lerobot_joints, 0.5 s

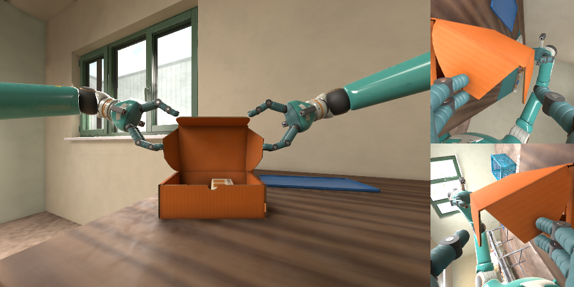R joints 114 77 -89 82 -5 62 -82, 574 -121 198, -5 94 -34, -12 -34 -93, 80, tips 0 -49 145, 12 48 147, -12 48 147. L joints 83 67 -35 82 -39 72 -58, 571 132 199, -5 -94 -34, 13 -34 93, 80, tips 0 49 145, 12 -48 146, -12 -48 147. Torso joints 366. Base. Head 0 0. Camera 183 0 160, 100 0 0, 0 -100 0
{"right_j1.pos": 114.2, "right_j2.pos": 76.5, "right_j3.pos": -88.7, "right_j4.pos": 82.2, "right_j5.pos": -5.5, "right_j6.pos": 62.3, "right_j7.pos": -82.3, "right_grip.pos": 63, "right_thumb_x.pos": 0.0, "right_thumb_y.pos": -49.0, "right_thumb_z.pos": 145.5, "right_index_x.pos": 11.5, "right_index_y.pos": 48.2, "right_index_z.pos": 146.6, "right_middle_x.pos": -11.5, "right_middle_y.pos": 47.6, "right_middle_z.pos": 146.6, "left_j1.pos": 82.6, "left_j2.pos": 67.4, "left_j3.pos": -35.2, "left_j4.pos": 81.8, "left_j5.pos": -39.3, "left_j6.pos": 72.1, "left_j7.pos": -57.8, "left_grip.pos": 63, "left_thumb_x.pos": 0.0, "left_thumb_y.pos": 49.0, "left_thumb_z.pos": 145.2, "left_index_x.pos": 11.5, "left_index_y.pos": -47.7, "left_index_z.pos": 146.3, "left_middle_x.pos": -11.5, "left_middle_y.pos": -48.3, "left_middle_z.pos": 146.7, "t1.pos": 365.6, "forward.pos": 0.0, "left.pos": 0.0, "turn_left.pos": 0.0, "pan.pos": 0.1, "tilt.pos": -0.1}

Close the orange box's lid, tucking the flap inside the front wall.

{"right_j1.pos": 115.5, "right_j2.pos": 68.6, "right_j3.pos": -90.8, "right_j4.pos": 74.3, "right_j5.pos": -2.5, "right_j6.pos": 67.9, "right_j7.pos": -67.2, "right_grip.pos": 64, "right_thumb_x.pos": 0.0, "right_thumb_y.pos": -49.3, "right_thumb_z.pos": 145.5, "right_index_x.pos": 11.5, "right_index_y.pos": 48.0, "right_index_z.pos": 146.6, "right_middle_x.pos": -11.5, "right_middle_y.pos": 47.9, "right_middle_z.pos": 146.6, "left_j1.pos": 88.8, "left_j2.pos": 61.1, "left_j3.pos": -40.9, "left_j4.pos": 73.2, "left_j5.pos": -36.9, "left_j6.pos": 77.0, "left_j7.pos": -44.3, "left_grip.pos": 63, "left_thumb_x.pos": 0.0, "left_thumb_y.pos": 49.2, "left_thumb_z.pos": 145.2, "left_index_x.pos": 11.5, "left_index_y.pos": -47.8, "left_index_z.pos": 146.4, "left_middle_x.pos": -11.5, "left_middle_y.pos": -48.3, "left_middle_z.pos": 146.7, "t1.pos": 365.6, "forward.pos": 0.0, "left.pos": 0.0, "turn_left.pos": 0.0, "pan.pos": 0.1, "tilt.pos": 0.0}
